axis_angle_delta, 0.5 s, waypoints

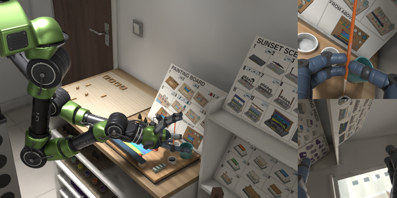R 397 -550 1129, 68 -69 24, -17 17 97, 126, tips 0 -75 146, 12 74 147, -12 74 147. L 565 -345 915, 83 0 -55, 27 -88 40, 1, tips 0 10 129, 12 -9 130, -12 -9 130. Base. Camera -434 -1355 1952, 55 66 -51, 77 -64 1

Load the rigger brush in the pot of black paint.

right position: 0.0 0.0 0.0; rotation: -0.99 0.08 0.08 0.1; thumb: 0.0 0.0 0.0; index: 0.0 0.0 0.0; middle: 0.0 0.0 0.0
left position: -1.4 -1.4 -2.1; rotation: -0.48 0.48 -0.74 0.1; gripper: 0.0; thumb: 0.0 -0.4 -0.2; index: 0.0 0.3 -0.2; middle: 0.0 0.3 -0.2
base: 0.0 0.0 0.0
